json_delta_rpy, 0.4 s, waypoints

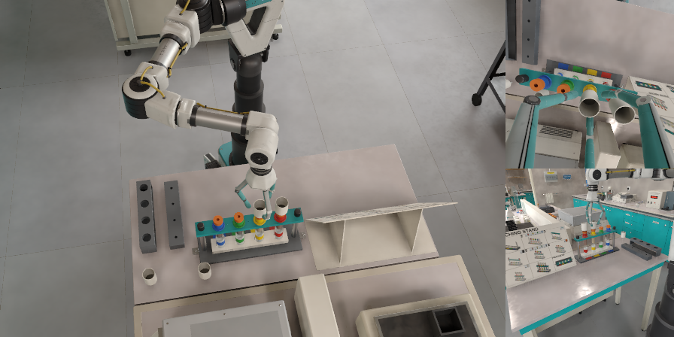R 605 -256 244, 4 -1 -100, 57 82 1, 54, tips 0 -33 200, 29 17 200, -29 17 200. Base. Camera 1296 -630 1624, -50 25 -83, 44 90 1

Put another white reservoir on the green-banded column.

{"arm": {"position": {"x": 6.8, "y": -38.7, "z": 58.5}, "rotation": {"roll": -0.1, "pitch": 0.4, "yaw": -1.0}, "grip": 0.32, "thumb": {"thumb_x": 0.0, "thumb_y": -1.0, "thumb_z": 0.0}, "index": {"index_x": 1.0, "index_y": 1.0, "index_z": 0.0}, "middle": {"middle_x": -0.7, "middle_y": 0.0, "middle_z": -0.1}}}
